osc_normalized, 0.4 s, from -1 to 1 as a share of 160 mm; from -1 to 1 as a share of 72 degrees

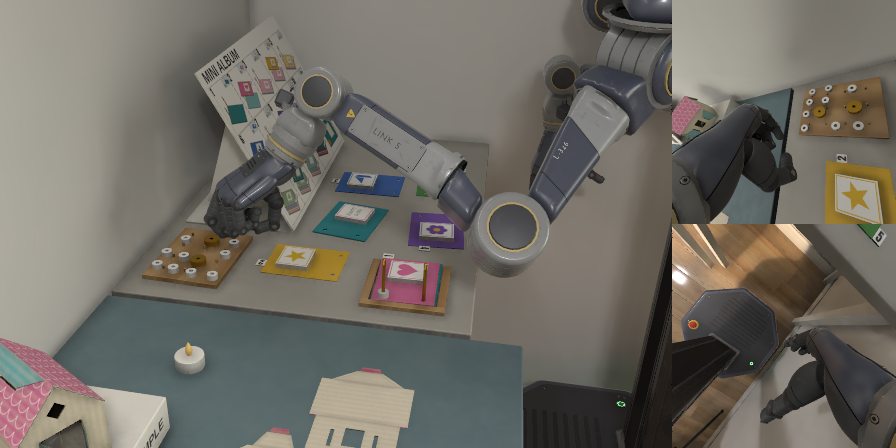R 102 -169 761, -65 4 -76, 76 7 -64, 96, tips 15 -12 123, 21 106 124, 4 106 125, -13 107 122, -28 104 102. L 597 343 881, 1 -2 -100, -86 -52 0, 11, tips 17 -28 106, 17 -66 108, 6 -43 74, -10 -40 66, -22 -39 60. Base. Camera 273 1249 1401, 19 -87 -46, -98 -21 0

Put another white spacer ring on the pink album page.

[0.000, 0.000, 0.000, 0.000, 0.000, 0.000, -1.00, 0.000, 0.000, 0.000, 0.000, 0.000, 0.000, 0.000, 0.000, 0.000, 0.000, 0.000, 0.000, 0.000, 0.000, 0.000, 0.285, 0.013, -0.093, 0.016, 0.016, 0.190, 0.76, 0.000, 0.000, 0.000, 0.000, 0.000, 0.000, 0.000, 0.000, 0.000, 0.000, 0.000, 0.000, 0.000, 0.000, 0.000, 0.000, 0.000, 0.000]
